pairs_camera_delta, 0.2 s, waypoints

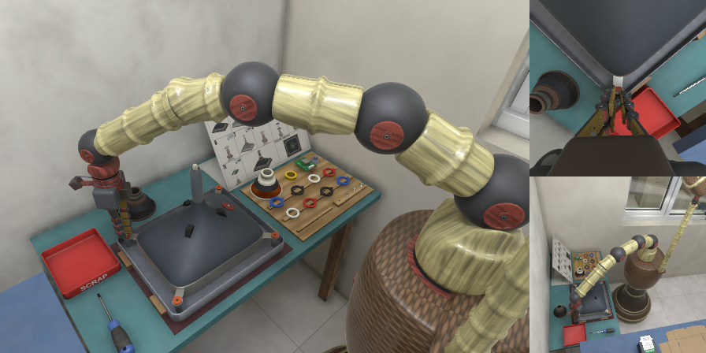R -392 147 1000, -5 77 63, 3 63 -77, 8. Base. Camera 834, 5 -77 -63

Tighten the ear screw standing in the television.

position x=+0 y=+0 z=-1 rotation rx=+0.1 ry=+0.1 rz=+0.2 grip=+7 | base forward=+1 left=+0 turn_left=+0.0
